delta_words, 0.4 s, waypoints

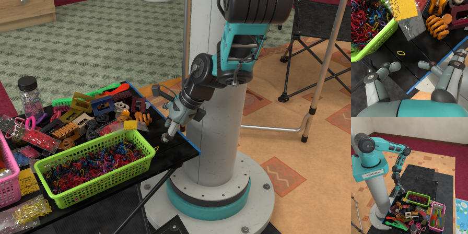R -15 669 798, -46 88 10, 12 -5 99, 32, tips 0 -24 108, 19 85 110, 0 22 109, -19 85 110. Camera 714, 1 61 79, 100 -2 0

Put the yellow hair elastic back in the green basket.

R left 21 down 50 near 17 ccw 2 open 1t500500500i500501499m500500500r500501499
